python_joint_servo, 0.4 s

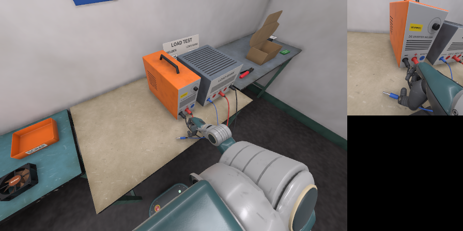R joints -39 19 23 135 29 -55 38, 338 -278 86, 27 37 -89, 85 -53 4, 12, tips 17 28 106, 17 66 108, 7 43 74, -10 40 66, -21 39 60. Torso joints 767. Base. Head -32 55. Camera 111 -43 678, 49 -31 -82, -53 -85 0
arm.servo_j([-0.675, 0.324, 0.409, 2.360, 0.509, -0.953, 0.664])
arm.gripper.move(0.012)
arm.move_thumb(0.017, 0.028, 0.106)
arm.move_index(0.017, 0.066, 0.108)
arm.move_middle(0.007, 0.043, 0.074)
arm.move_ring(-0.010, 0.040, 0.066)
arm.move_little(-0.021, 0.039, 0.060)
torso.move(0.767)
base.move(0.000, 0.000, 0.000)
head.move(-0.562, 0.955)

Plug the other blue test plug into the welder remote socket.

arm.servo_j([-0.708, 0.263, 0.311, 2.330, 0.443, -0.894, 0.622])
arm.move_index(0.017, 0.066, 0.107)
arm.move_middle(0.007, 0.043, 0.073)
arm.move_little(-0.021, 0.039, 0.059)
base.move(0.000, 0.000, 0.001)
